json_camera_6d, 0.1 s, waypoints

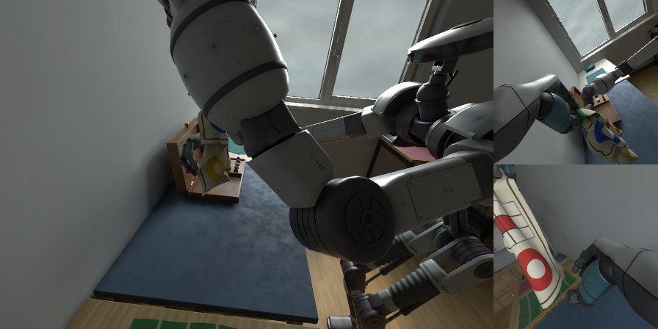R -137 10 746, 29 84 -46, -85 1 -53, 42, tips 21 27 153, 30 89 155, 6 89 155. L -105 -199 570, -8 75 66, 3 66 -75, 0, tips 21 -46 153, 30 -66 155, 6 -65 155. Base. Camera 1401, 7 -89 -44
{"right": {"position": [-0.137, 0.010, 0.746], "rotation": [0.439, -0.546, -0.713, -0.849, 0.008, -0.529], "gripper": 0.042, "thumb": [0.021, 0.027, 0.153], "index": [0.030, 0.089, 0.155], "middle": [0.006, 0.089, 0.155]}, "left": {"position": [-0.105, -0.199, 0.570], "rotation": [0.996, 0.041, 0.075, 0.030, 0.659, -0.752], "gripper": 0.000, "thumb": [0.021, -0.046, 0.153], "index": [0.030, -0.066, 0.155], "middle": [0.006, -0.065, 0.155]}, "base": [0.000, 0.000, 0.000]}

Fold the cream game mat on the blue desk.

{"right": {"position": [-0.148, 0.018, 0.725], "rotation": [0.519, -0.564, -0.642, -0.757, 0.045, -0.652], "gripper": 0.042, "thumb": [0.022, 0.027, 0.153], "index": [0.029, 0.089, 0.155], "middle": [0.006, 0.089, 0.155]}, "left": {"position": [-0.104, -0.199, 0.569], "rotation": [0.990, 0.116, -0.083, -0.139, 0.644, -0.753], "gripper": 0.001, "thumb": [0.023, -0.062, 0.149], "index": [0.030, -0.057, 0.151], "middle": [0.007, -0.059, 0.153]}, "base": [0.001, -0.001, -0.001]}
